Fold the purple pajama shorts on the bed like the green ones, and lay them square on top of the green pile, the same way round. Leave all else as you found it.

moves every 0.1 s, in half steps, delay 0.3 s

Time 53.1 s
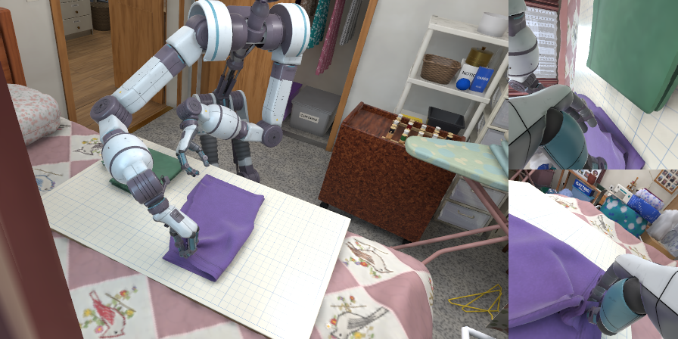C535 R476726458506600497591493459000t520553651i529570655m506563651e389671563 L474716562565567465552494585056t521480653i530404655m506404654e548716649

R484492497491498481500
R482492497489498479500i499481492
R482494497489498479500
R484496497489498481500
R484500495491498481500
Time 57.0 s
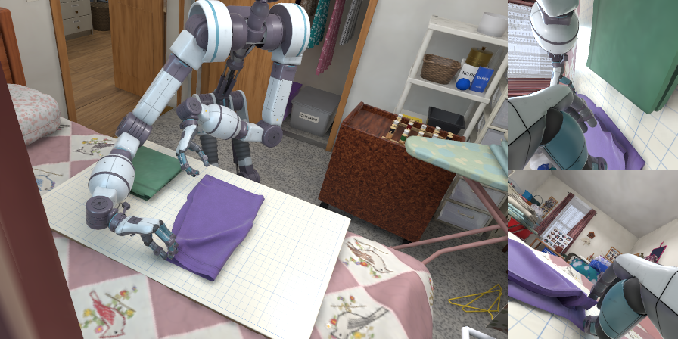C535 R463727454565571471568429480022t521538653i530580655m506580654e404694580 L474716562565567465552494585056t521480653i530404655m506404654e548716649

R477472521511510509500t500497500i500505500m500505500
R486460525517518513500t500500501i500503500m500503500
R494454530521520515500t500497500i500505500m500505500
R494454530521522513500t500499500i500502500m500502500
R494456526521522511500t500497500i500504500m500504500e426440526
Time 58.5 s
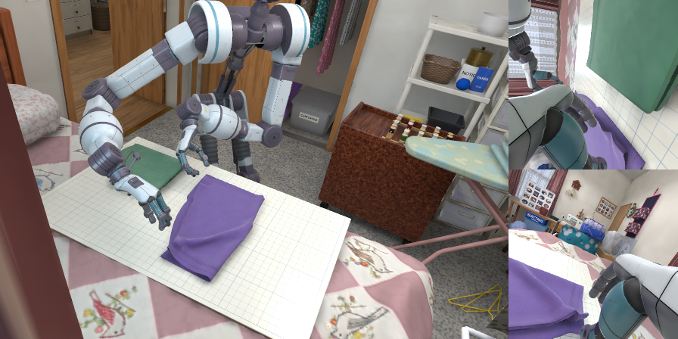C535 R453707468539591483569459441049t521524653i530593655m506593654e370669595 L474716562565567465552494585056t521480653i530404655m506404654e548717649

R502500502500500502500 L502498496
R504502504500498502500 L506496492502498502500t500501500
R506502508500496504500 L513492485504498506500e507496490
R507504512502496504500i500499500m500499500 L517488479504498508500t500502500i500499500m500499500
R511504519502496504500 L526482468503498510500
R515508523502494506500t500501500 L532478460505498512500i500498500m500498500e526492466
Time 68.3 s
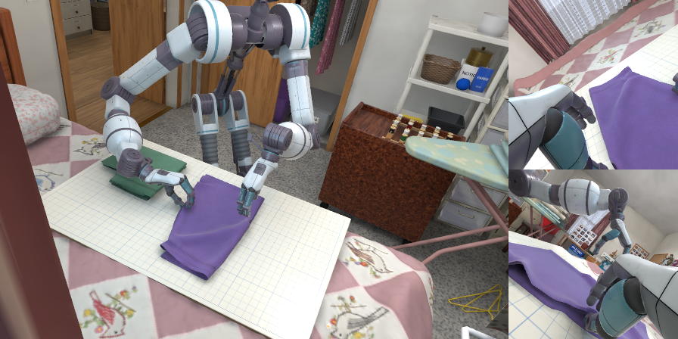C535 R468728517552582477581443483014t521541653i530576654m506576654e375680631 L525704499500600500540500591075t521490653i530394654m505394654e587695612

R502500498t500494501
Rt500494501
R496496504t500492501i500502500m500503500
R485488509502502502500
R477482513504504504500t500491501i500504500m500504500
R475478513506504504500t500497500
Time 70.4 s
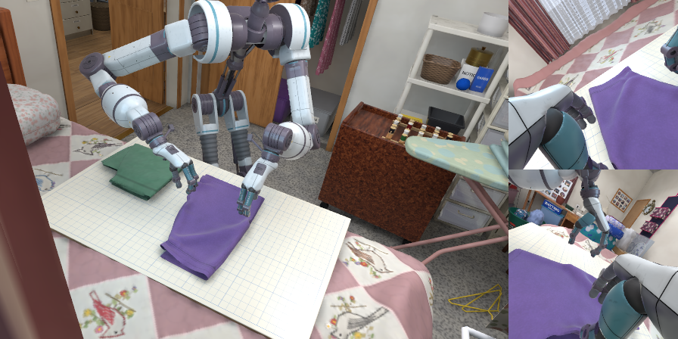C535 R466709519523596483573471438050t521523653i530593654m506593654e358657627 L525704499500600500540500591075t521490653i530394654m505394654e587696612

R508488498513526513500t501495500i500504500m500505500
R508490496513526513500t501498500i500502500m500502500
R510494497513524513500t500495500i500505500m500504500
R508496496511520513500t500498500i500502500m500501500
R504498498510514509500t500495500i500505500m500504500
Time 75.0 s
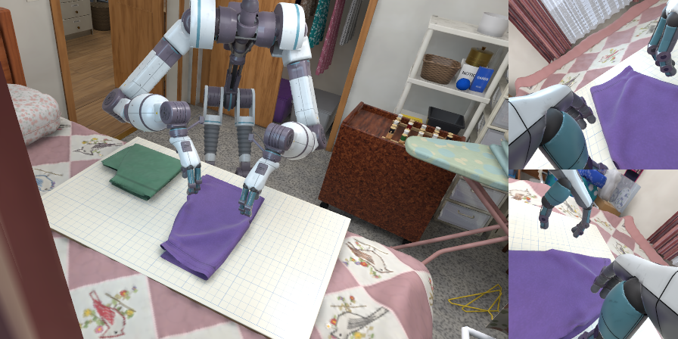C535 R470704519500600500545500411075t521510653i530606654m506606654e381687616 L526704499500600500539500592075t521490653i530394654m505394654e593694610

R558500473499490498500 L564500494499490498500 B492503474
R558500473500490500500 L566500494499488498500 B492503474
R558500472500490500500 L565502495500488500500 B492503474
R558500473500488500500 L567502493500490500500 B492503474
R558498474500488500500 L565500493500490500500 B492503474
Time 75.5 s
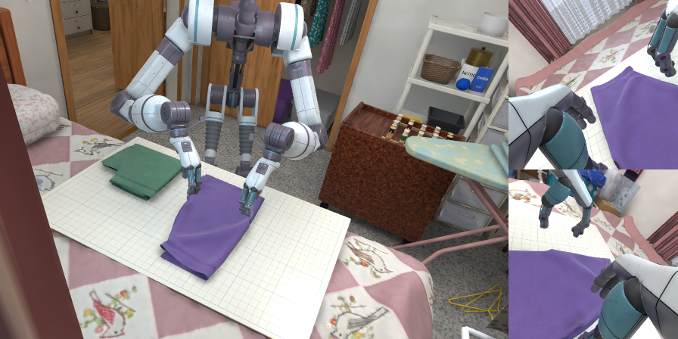C535 R471704518500600500545500411075t521510653i530606654m506606654e387690620 L526703499500600500540500592075t521490653i530394654m505394654e595694610

R558500473500490500500 L565498493500490500500 B492503474
R556500474499490498500 L564500495500490500500 B492503475
R556500473497490499500 L563500495500490500500 B492503475
R556500474498490501500 L562500493500488500500 B492503475
R557500475500490500500 L561500493500490500500 B492503475
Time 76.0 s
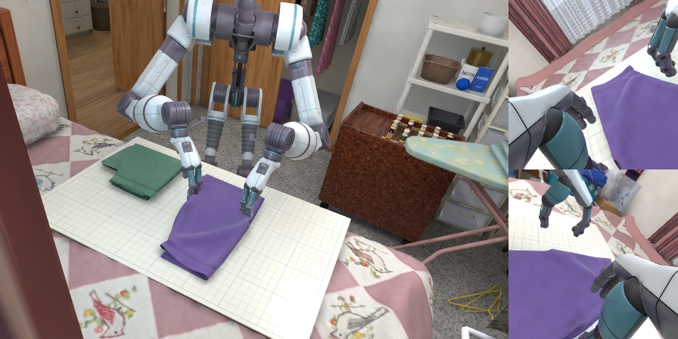C535 R471704518500600501545501411075t521510653i530606654m506606654e392691623 L527703499500600500540500592075t521490653i530394654m505394654e597693609

R555498475500490500500 L561500494500490500500 B492503475
R554500476499490498500 L558500495500490500500 B492503476
R550500475499492498500 L559500495499490498500 B493503477
R551500476500490500500 L559500494499490498500 B493502477
R551500475500490500500 L556500493500490500500 B493502477
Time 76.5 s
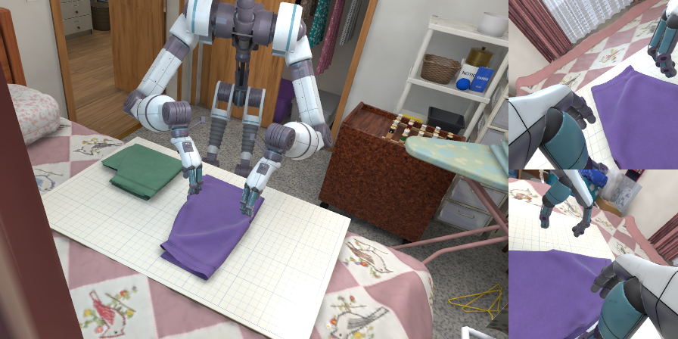C535 R471704518500600500545501411075t521510653i530606654m506606654e398691627 L527704499499600500539500592075t521490653i530394654m505394654e599692609

R550500477500492500500 L554500493500492500500 B493503478
R549500479499492498500 L552500496500492500500 B493503479
R547498479497492500500 L555498496500492500500 B494502479
R546500481500492500500 L550500496500492500500 B494502480
R540502480500492500500 L546500496500492500500 B494502480
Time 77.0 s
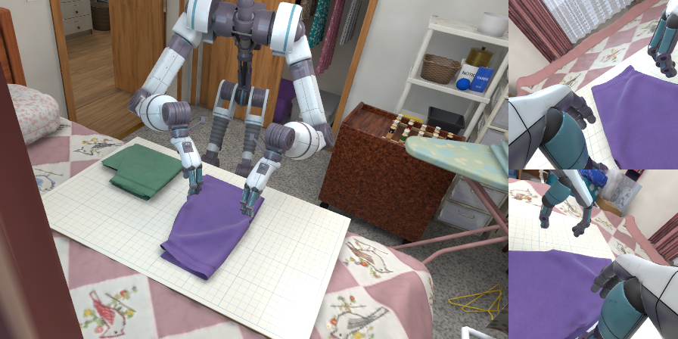C535 R472704518500600501545501411075t521510653i530606654m506606654e403690631 L527704499500600500539500592075t521490653i530394654m505394654e601691608

R540500479500492500500 L546502495502492499500 B494502481
R540500482500492500500 L546500495502492499500 B494502482
R541498482499492499500 L543500494500492500500 B494502483
R536500483499494501500 L540500496500494500500 B495502484
R533500485500494500500 L538500497500494500500 B496502485
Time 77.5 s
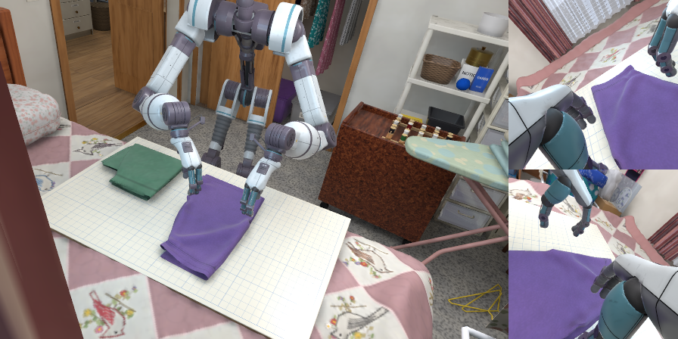C535 R471704518500600501545501411075t521510653i530606654m506606654e407688634 L527704499500600500539500592075t521490653i530394654m505394654e603690607

R531500484500494500500 L535500496500494500500 B496502486
R530502485 L533502496500494500500 B496502486
R528498486499496499500 L531498497 B496501487
R525500488499494499500 L530500498500496500500 B496501488
R521500490 L527500498500496500500 B496501490
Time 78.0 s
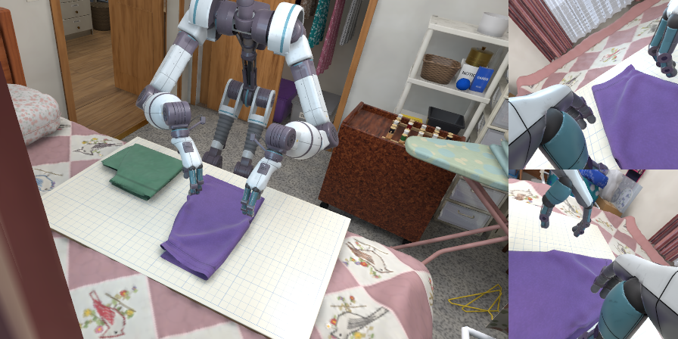C535 R472704518500600501546501411075t521510653i530606654m506606654e411687636 L528704499500600500539500592075t521490653i530394654m505394654e604689607

R521500489500496500500 L523500496500496500500 B497501491
R519500491 L523500496500496500500 B497501491
R518500492500498500500 L518502498500496500500 B498501492
R514500494500498500500 L515500498 B498501493
R511498494 L513498498500498500500 B498501495
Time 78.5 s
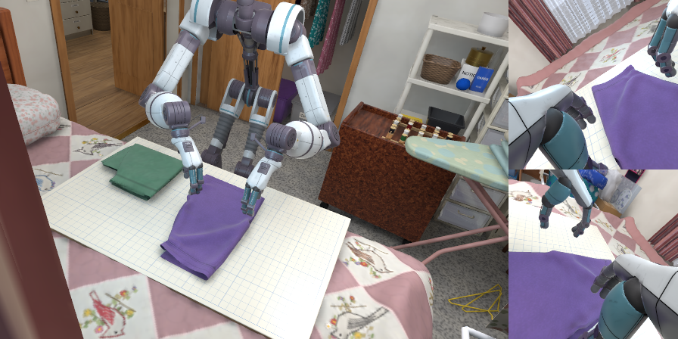C535 R472703518500600500546500411075t521510653i530606654m506606654e413686638 L528703499500600500539500592075t521490653i530394654m505394654e605688607

R510500495500498500500 L511500499 B498500496
R508500497 L508500499500498500500 B499500497
R504500498 L506500500 B500500498
R501502498
R501502498500498500500
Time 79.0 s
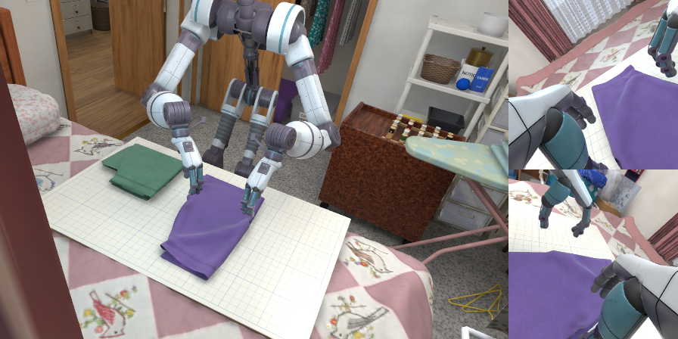C535 R472703519500600500545500411075t521510653i530606654m506606654e415685639 L528704499500600500539500592075t521490653i530394654m505394654e606688606

hold
hold
hold
hold
R500502500500504500500 L500502500
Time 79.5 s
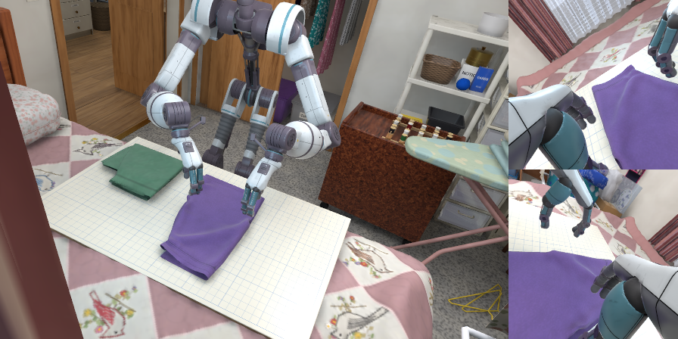C535 R472704518500600500546500411075t521510653i530606654m506606654e415685638 L528704499500600500539500592075t521490653i530394654m505394654e606688606

R502504501500508500500 L498506499
R502510501500512500500 L497510500
R503514503500518500500 L496512499500502500500
R502518504499524502500 L494518500
R503520505499528502500 L494520500500502500500
R503524505499532502500 L493524499
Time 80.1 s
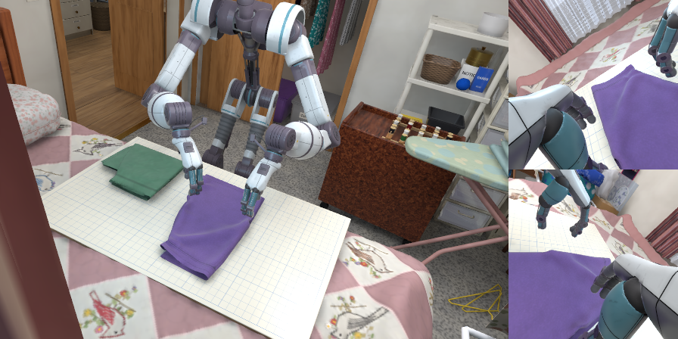C535 R472705519500600500541500409075t521510653i530606654m506606654e416686639 L528705499500600500539500592075t521490653i530394654m505394654e606688607

R505526504499536502500 L491526498497502500500
R506530505500538500500 L490530499497504500500
R506530505499540502500 L493530499
R505532507499540502500 L493532499500502500500
R505532507499538502500 L492534501500502500500
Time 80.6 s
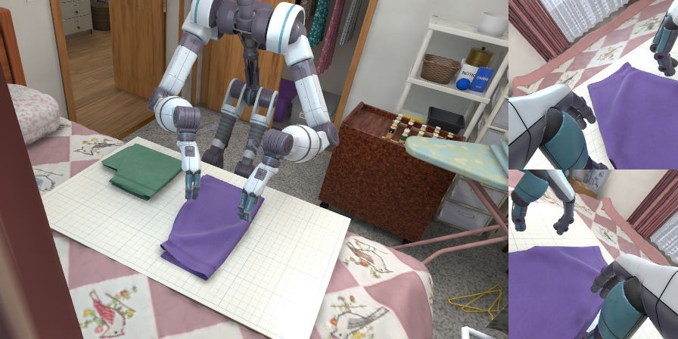C535 R473710520500600500515500401075t521510653i530606654m506606654e421692643 L526710499500600500540501591075t521490653i530394654m505394654e605690608

R503532505499536502500 L492532501
R506534505499534502500 L493532499500502500500
R505534504499532502500 L493532499500504500500
R505532504500528503500 L493532499
R503530503500524503500 L496530499
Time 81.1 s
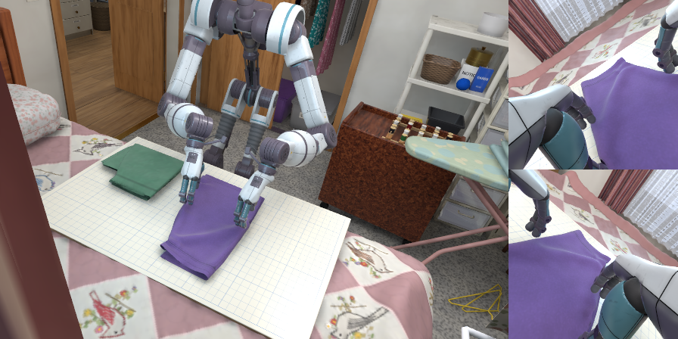C535 R474718521501600499480499402075t521510653i530606654m506606654e432698647 L524718499500600499543501590075t521490653i530394654m505394654e603692610

R503528503499518502500 L496528499499500502500
R502526504499510502500e506504505 L497524500
R500522503 L500522500
R498518499500502500500 L500520500
R500518500 L500518500
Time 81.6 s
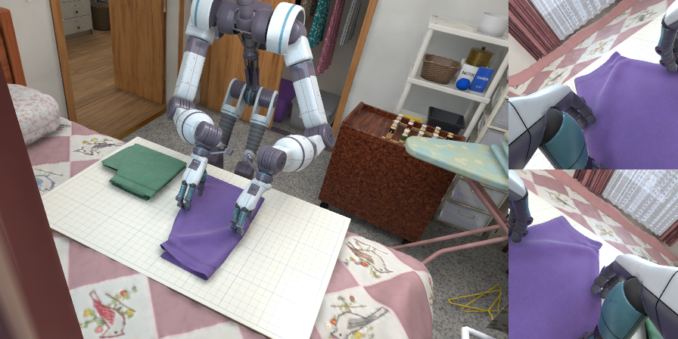C535 R475726522500600498458498409075t521510653i530606654m506606654e441701649 L522727498499600499544501590075t521490653i530394654m505394654e602694611

R500512500 L500514500
R500512500t501500500 L502516501m501499501
Lt501500500
hold
R498512499 Lt501500501i499499500
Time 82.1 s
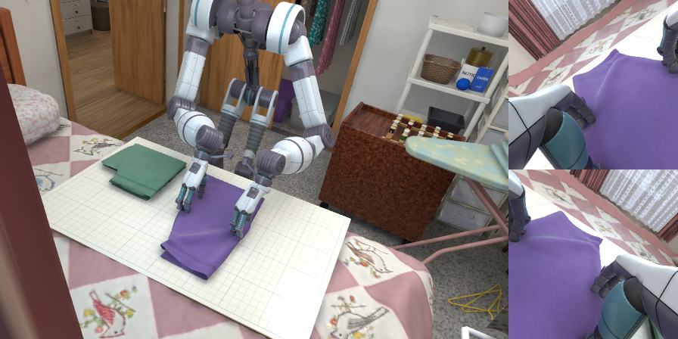C535 R475730522500600498456498410076t521510653i530606654m506607654e441701650 L522730498499600498544502590076t521490653i530394654m505394654e601694613

Rt502499500i499501500m500499500
Rt501502500i500498500m500498500 L499514502t500498500i500502500m501501501
Rt501504500i500497500m500499500 Lt500496500m500501501
Rt501512500i500492500m500496500 L499512502500502500500t501488499i500508500m500504500
Rt502522498i500486499m500493499 Lt501478498i500514499m500508499
Rt503531496i500482498m500489499 Lt502470496i500518498m501511499
R498512499499500502500t503528496i500483498m500488499 L500512497t502475496i500516498m500512499
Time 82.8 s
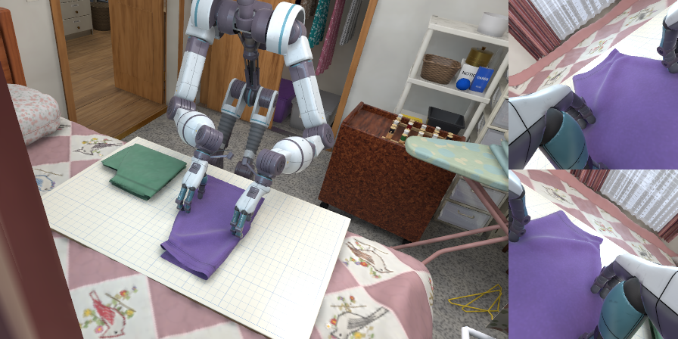C535 R475730522500600498456499410074t520511653i530604654m506606654e441701650 L522730498499600497544503590074t521489653i530396654m506394654e601694613

Rt501517497i500488498m500490499 Lt501486498i500511499m500510500
Rt500504500i500494500m500492500 Lt500498501i500506500m500507501
Rt499497502 Lt499504502i500502501m500505501
Rt499494502i500500501m500497501 Lt499505502m500504501
Rt499494502i500501501 Lt499505501i500499500
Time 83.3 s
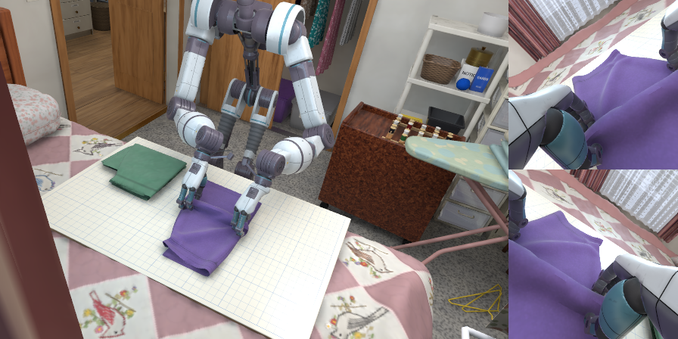C535 R475730522499600498456498410025t523542649i530584652m506591653e441702650 L522730498499600497545503589026t523459650i530416653m506409653e601695613

Rt499489502i500505501m500501501 Lt499509501i500496500m500499500
Rt499485502i500509501m500504501 Lt499514502i500491501m500496501
R500510500t499485502i500510501m500505501 Lt499514502i500491501m500495501
Rt499486502i500508501m500505501 Lt499514502i500493501m500495501
Rt500488501i500506500 Lt500512501i500495500
Rt500489501m500503500 Lt500511501m500496501
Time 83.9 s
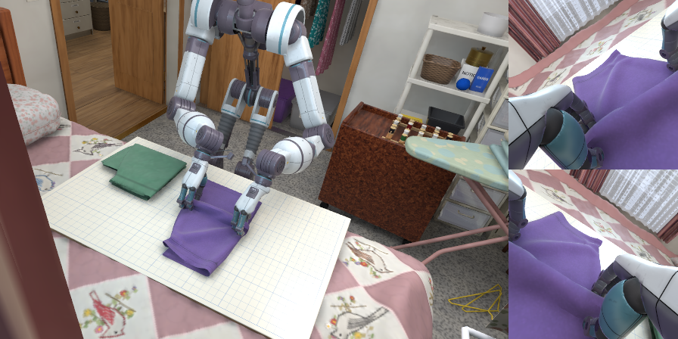C535 R475730522499600497456497410034t522534652i530587654m506590654e441701650 L522730498499600497545503589035t522466652i530412654m506410654e601695613

Rt500490501i500503500m500502500
Rt500499501i500501500m500500499 Lt500501500m500499500
Rt501508500i500496500m500497500 Lt500492499i500504500m500502500
Rt502518497i500490499m500494499 Lt501484498i500510499m500505499
Rt503526494i500484497m500491498 Lt502476496i500515498m500507499
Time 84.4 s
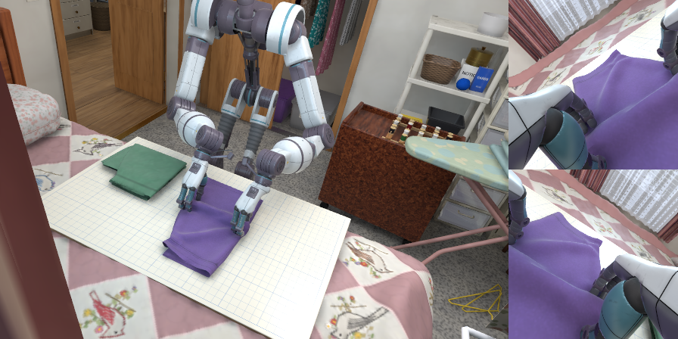C535 R475730522500600498456498410053t521522653i530595654m506595654e441701650 L522730498499600497545503589053t521478653i530405654m506406654e601694613

Rt503526493i500484497m500490498 Lt502474494i500516497m500509498
Rt501515496 Lt501483496m500508499
Rt500507499i500493499m500494500 Lt500492498i500507499m500507500
Rt500501501i500496500 L502506501500500500500t499501501i500502500m500504501
Rt499497502i500499501m500498501 Lt499505502i500500501m500502501
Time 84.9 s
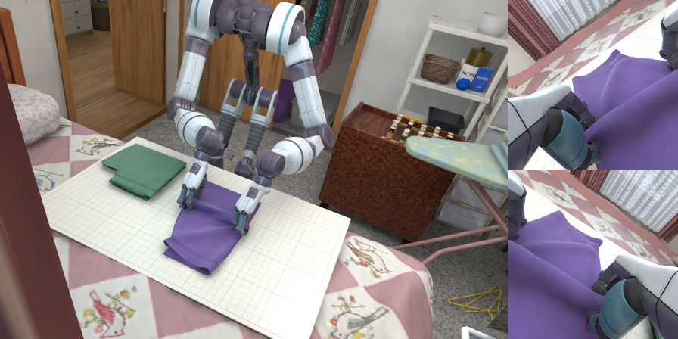C535 R475730522499600498456498410014t523548648i530580652m506584652e441701650 L522730498499600497545503589015t523453649i530420652m506414652e601695613

Rt499495502i500500501 L502508501t499506503i500499501m500502501
Rt499495502i500501501m500499501 Lt499506502i500498501m500501501
Rt499495502i500502501 Lt499505502
Rt499495502 Lt499505502m500501501
Rt499495502i500502501 Lt499505502i500498501
hold
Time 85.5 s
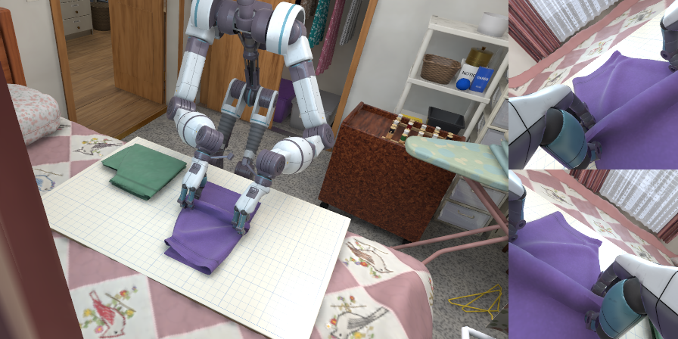C535 R475730522499600497456497410015t522544651i530579653m506581653e441701650 L522730498499600496545504589016t522456651i530421653m506418654e602695613

Rt499495501
Lm500502500
hold
Lm500501500
Rt500495501i500502500 Lt500505501
Ri500500501m500500501 Li500501500m500502500
Rt500497501i500501500 L503512503502500501500t499505501
Rt500505499i500496499m500498499 Lt499502501
Rt501514496i500490497m500495498 L502512501500500500500t499500501i500504500m500505500
Rt502523492i499485495m500492497 Lt500498499i500503499m500502499
Ri499487496 Lt501487496i500510497m500505498
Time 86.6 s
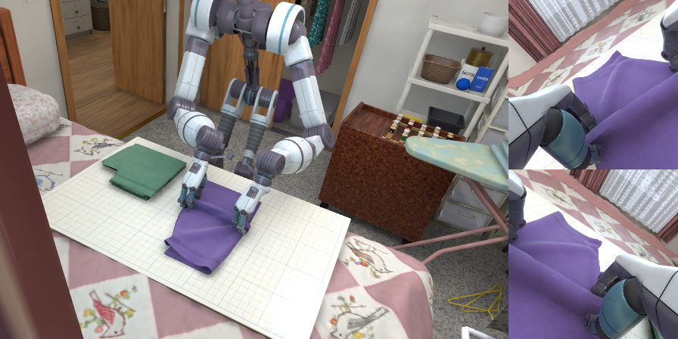C535 R475730522499600497456497410019t522540652i530579654m506581654e441701650 L522730498499600496545504589020t522459652i530420654m506419654e602695613

Rt502518494i500488496m500494499 L503512500t502477492i500515495m500508497
Lt502477491i500514495m500509497
Rt502518493i500487496m501494498 Lt502481493
Rt502519493i499486496m501493498 Li499512496
Lt502481493
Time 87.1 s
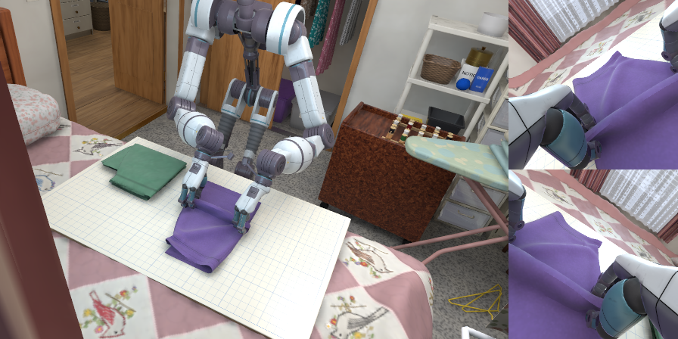C535 R475730522499600497456497410007t522548650i530574653m506577653e441702650 L522730498499600496545504589006t522452651i530427653m506423653e602695614

Rt502520493i499486495 Li499513495m501506498
Rt502521492i500485495m500493498 L501508498t502481492i500514495
Lm501507498
hold
Ri499484494m500492497 Lt502480492
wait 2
R499506502 L501504498i499514495
R499500502t502522491 L500498500m500507498
R497490500 L501488498
R497478500 L501476498
R500462500 L501460498t502479492i500515495
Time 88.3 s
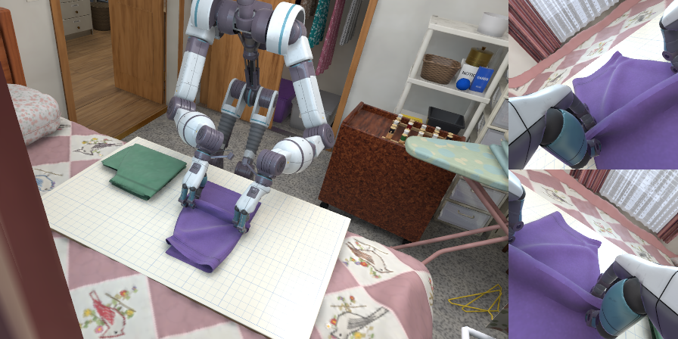C535 R475730522499600497456497410006t522547651i530573654m506575653e441701650 L522730498499600496545504589004t523451651i530427653m506426653e602695614

R500452500 L500450500
R500440500 L500440500
R500434500e494484476 L500434500t502478491i499516494m500508497
R500422500e482476469 L500422500
R500416500e464464459 L502416501
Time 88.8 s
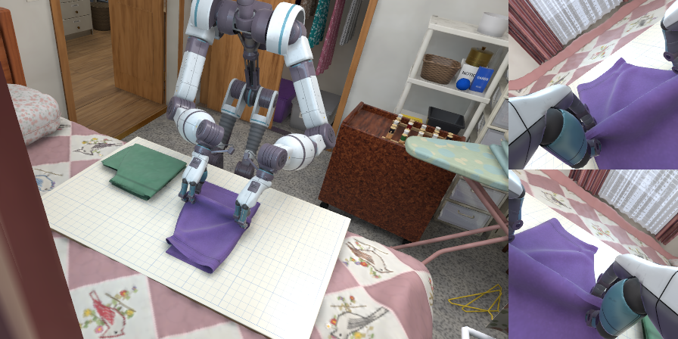C535 R475722522500600498456498410005t522547651i530573654m506574653e441700649 L522722498499600496545504589003t522451651i530428654m506427653e603693612

R500414500e467462458 L500414500
R500414500e484466460 L500414500
R500414500 L500414500
R500412500e499468462 L503414500
R500414500e476454455 L500414500
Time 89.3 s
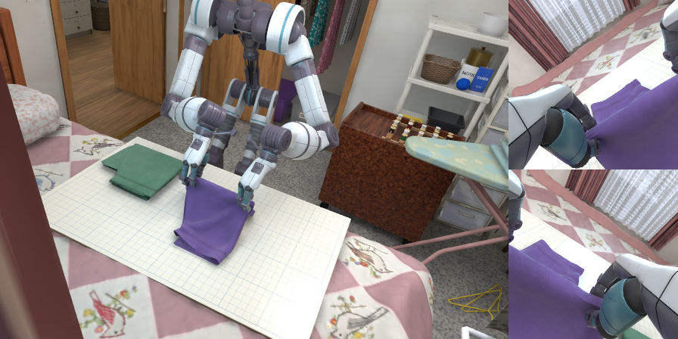C535 R475702522499600497456497410005t522547651i530573654m506574653e435694640 L522702498499600496545504589003t522451651i530428654m506427654e604688605

R500414500e464444453 L499416502
R497418500e456438453 L498420499
R498426499e451434455 L500426500
R496436499e451436462 L497436500
R492444501e451442471 L493444502
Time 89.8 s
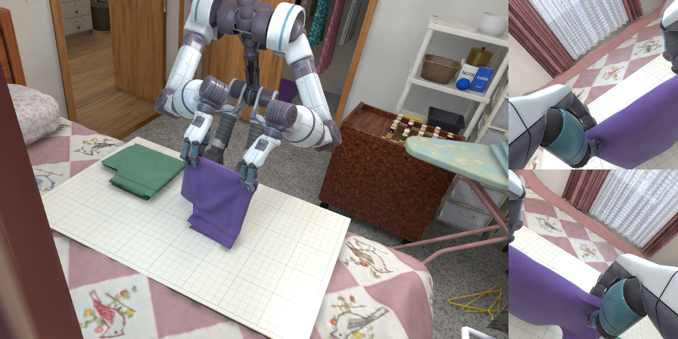C535 R475679522499600498456497410005t522547651i530573653m506574653e431683630 L522679498499600496545504589003t522451651i530428654m506427654e603681596

R482456503e450448481 L483456504
R472468505e445454490 L475466505500498500500
R464476505500500500500e439458500 L464476505
R455486506e432462508 L455486506
R444494507498500499500e420458516 L445494508499500502500
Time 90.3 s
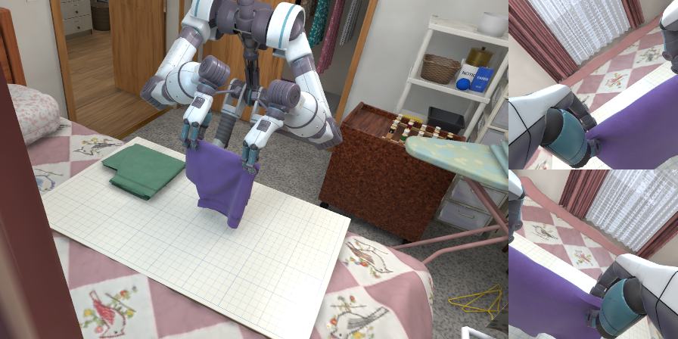C535 R473664522499600498456497410005t522547651i530573653m506574653e418668621 L520663499499600496545504589003t522451651i530428654m506427654e600675588

R434498509e412454525 L438498510
R424498511498498499500e420468534 L427500514
R417500513e433488540 L420498513
R409502513e440500548 L410502515497498500500
R402500513499500502500e440500551 L405500515
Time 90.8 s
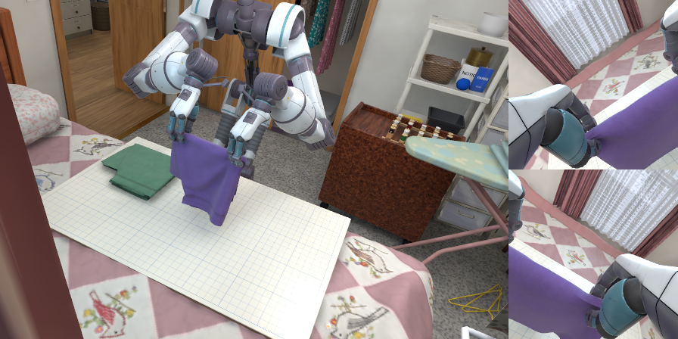C535 R461660524498600497456496410005t522547651i530573653m506574653e400656623 L508660501498600496544505590003t522451651i530428654m506427654e591675584

R398498514e439498555 L401498517
R398502517497498500500e442500558 L401500517499500502500
R399498516497498500500e443496559 L401498517496498502500
R399500516e447494558 L401500517
R400500514499498502500e450492557 L401500517
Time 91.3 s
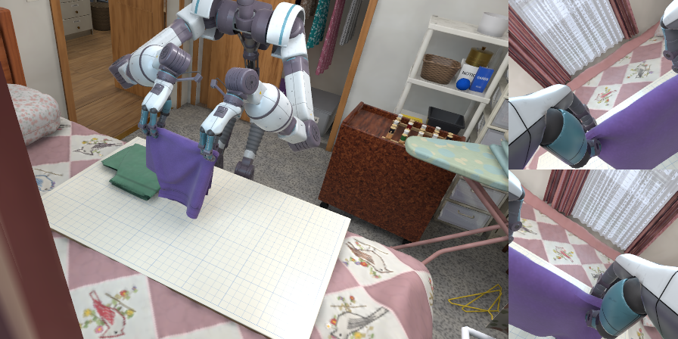C535 R437660527498600496457495410005t522547651i530573654m506574653e383655635 L484660504498600495543506590003t522451651i530428654m506427654e574676579

R399500513e453492557 L402498515499500502500
R399500516497500500500e464504556 L401500517
R401500517496500502500e470508553 L403500517496498502500
R407500515e470500550 L409498516
R414500513499498502500 L416498514
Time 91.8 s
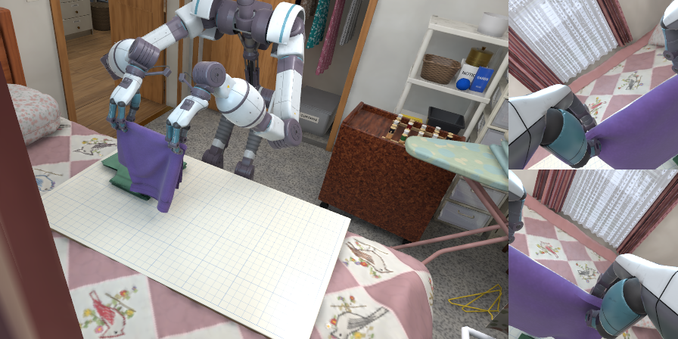C535 R410660531497600494458493409005t522547651i530573654m506574653e370653650 L458660508497600493542507590003t522451651i530428654m506427654e554675577

R423496510 L426496512e459472486
R433500510497500500500 L434502512499498502500e477468480
R444498507 L447500507e486466480
R451498508499500502500 L455500506e490468481
R462500507 L465498507499500502500e494470482
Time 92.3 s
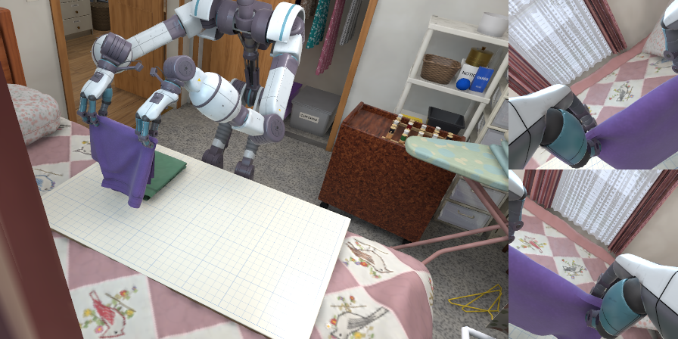C535 R386660534497600492459492409005t522547651i530573654m506574653e362652662 L434660512497600492541509591003t522451651i530428654m506427654e537671575

R471500506499498502500 L473498506e496478486
R480498504 L483498501e501482487
R487500502 L490500499e505484488
Le507490492
hold
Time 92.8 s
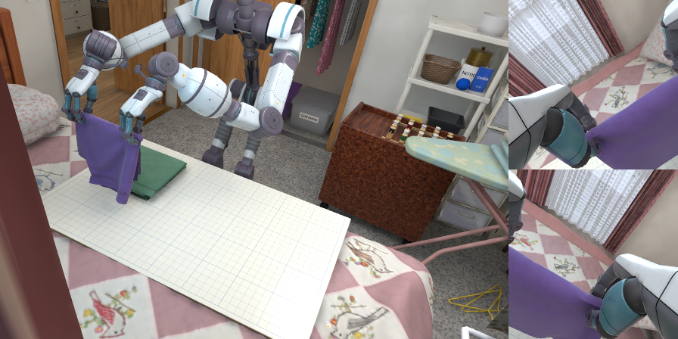C535 R374660535496600491460490409005t522547651i530573654m506574653e358651668 L422660514496599490540510591003t522451651i530428654m506427654e533662570

hold
hold
hold
hold
hold
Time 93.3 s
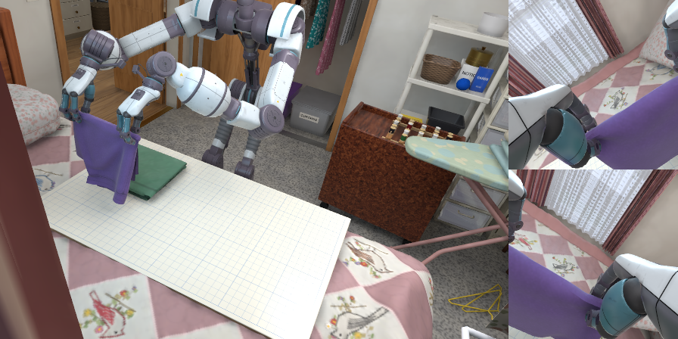C535 R373660536496599491460490409005t522547651i530573654m506574653e358651669 L421660514496599491541510591003t522451651i530428654m506427654e534660569

hold
hold
hold
hold
hold
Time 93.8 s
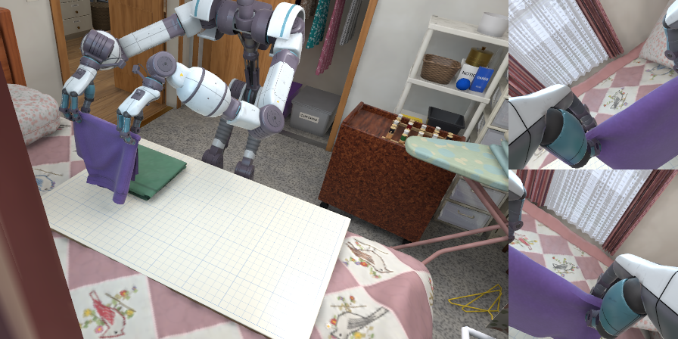C535 R373660536496599491460490409005t522547651i530573654m506574653e358651669 L421660514496599491541510591003t522451651i530428654m506427654e534660569

hold
hold
hold
hold
hold
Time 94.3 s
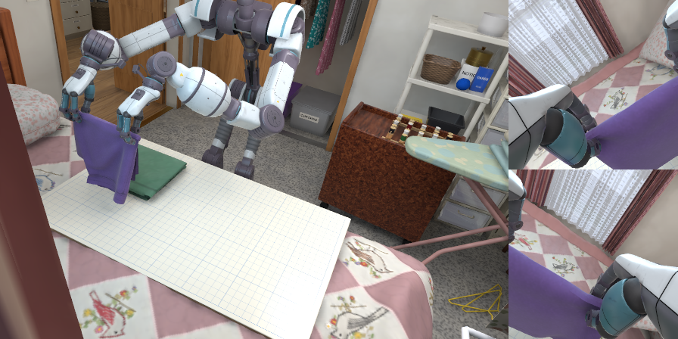C535 R373660536496599491460490409005t522547651i530573654m506574653e358651669 L421660514496599491541510591003t522451651i530428654m506427654e534660569

R498498499 L500498500
R497498497 L500498497
R497498492 L497498492499500502500
R495500488 L495500485
R491502479 L493502478
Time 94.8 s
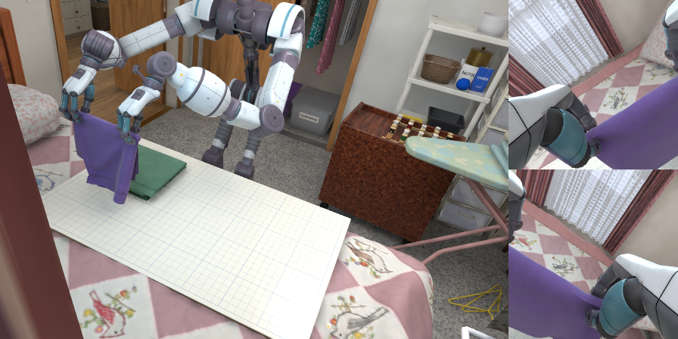C535 R373660535496599491460490409005t522547651i530573654m506574653e358651669 L421660514496599491541510591003t522451651i530428654m506427654e534660569

R487506470 L489506470
R482512460 L486514461
R480520456 L484522454
R485532463 L486532458500500500500
R490540475 L491538471
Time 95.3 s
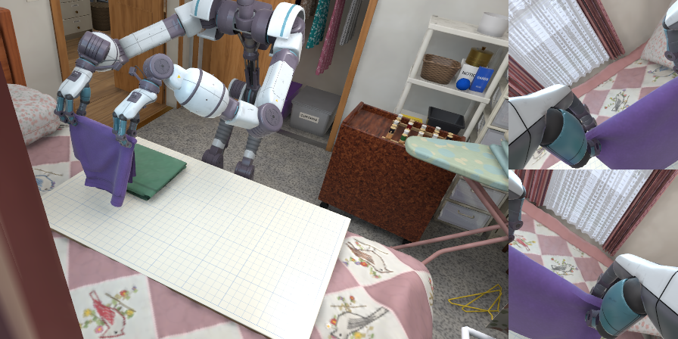C535 R370661530496600491460490409005t522547651i530573654m506574653e360650665 L419661509496599490540511591003t522451651i530428654m506427654e532659568

R498546496495500503500 L501546496496500502500
R508548518492500503500e497526537 L511548518492500503500e532534515
R515546534492500503500e492528552 L519546533492500503500
R520538541492500503500e490526555 L521536540492500503500
R519536545492500503500 L523536544492500503500
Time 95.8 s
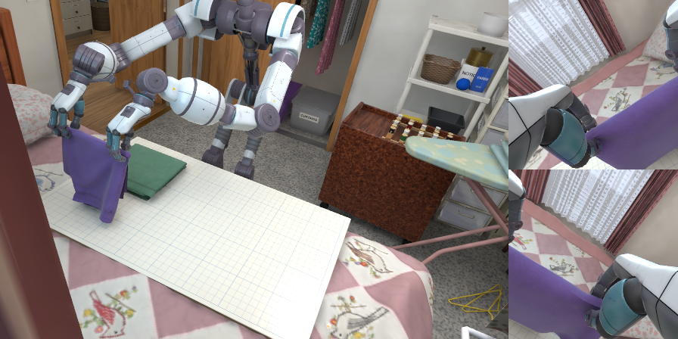C535 R368671523496599489460489409005t522547651i530573654m506574653e363653661 L416671502495599490540511591003t522451651i530428654m506427654e530660570

R519534545492500503500 L521534542492500503500
R517528547490500505500 L521530542492500503500
R522530548490500505500 L522530545492500503500
R520530550490500505500 L522530548490500505500
R522528548490500505500 L523528547490500505500e541532523
